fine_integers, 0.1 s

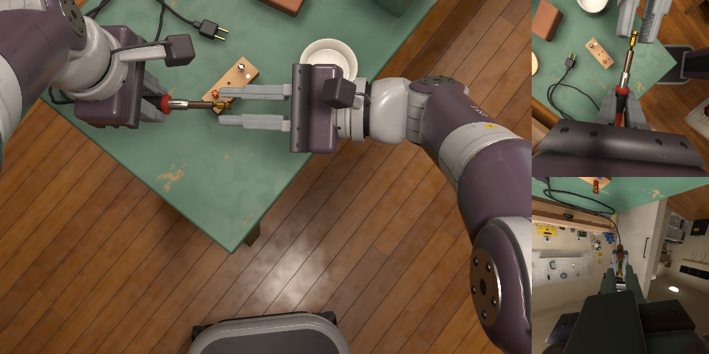R 529 3 162, 19 96 -22, -95 13 -28, 20. L 549 97 143, -2 -24 -97, -98 18 -2, 19. Camera 339 -13 824, 16 -2 -99, -11 -99 0
52944,271,16241,-13747,12568,7670,1993,54856,9662,14303,18916,-22762,2591,1871

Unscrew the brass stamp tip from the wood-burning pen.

53027,412,16185,-13371,13119,8118,1993,54834,9671,14320,18909,-22756,2591,11
